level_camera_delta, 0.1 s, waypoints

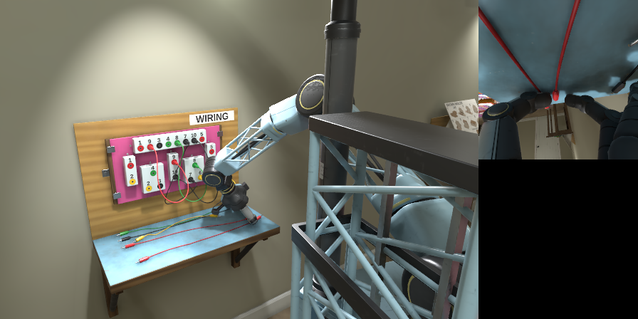R 33 591 1166, 44 82 36, -44 -16 88, 21, tips 0 -23 158, 30 125 156, 0 21 160, -30 125 157. Base. Camera 1342, 0 29 96, 100 1 0

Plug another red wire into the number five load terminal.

R500503500500499500501t500500500i500500500m500501500r500500500 B500500500
